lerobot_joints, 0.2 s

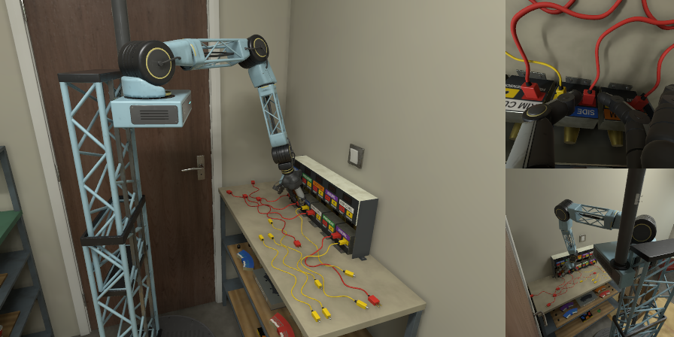R joints -44 80 -19 99 -28 -22 -38, 669 293 66, 36 13 -93, -34 94 0, 28, tips 0 -26 176, 30 125 157, 0 25 178, -30 126 156. Torso joints 953. Base. Camera 286 -1076 737, 11 94 -34, 99 -11 2
{"j1.pos": -43.8, "j2.pos": 80.3, "j3.pos": -19.3, "j4.pos": 98.6, "j5.pos": -28.2, "j6.pos": -21.8, "j7.pos": -37.5, "grip.pos": 18, "thumb_x.pos": 0.0, "thumb_y.pos": -26.1, "thumb_z.pos": 175.9, "index_x.pos": 30.3, "index_y.pos": 125.1, "index_z.pos": 156.6, "middle_x.pos": 0.0, "middle_y.pos": 24.9, "middle_z.pos": 178.0, "ring_x.pos": -30.3, "ring_y.pos": 125.5, "ring_z.pos": 156.2, "t1.pos": 953.3, "forward.pos": 0.0, "left.pos": 0.0, "turn_left.pos": 0.0}

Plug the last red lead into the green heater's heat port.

{"j1.pos": -44.3, "j2.pos": 79.9, "j3.pos": -19.6, "j4.pos": 99.6, "j5.pos": -27.9, "j6.pos": -22.4, "j7.pos": -37.7, "grip.pos": 18, "thumb_x.pos": 0.0, "thumb_y.pos": -27.1, "thumb_z.pos": 175.9, "index_x.pos": 30.3, "index_y.pos": 126.1, "index_z.pos": 155.6, "middle_x.pos": 0.0, "middle_y.pos": 24.7, "middle_z.pos": 178.1, "ring_x.pos": -30.3, "ring_y.pos": 125.5, "ring_z.pos": 155.2, "t1.pos": 953.4, "forward.pos": 0.1, "left.pos": 0.0, "turn_left.pos": 0.0}
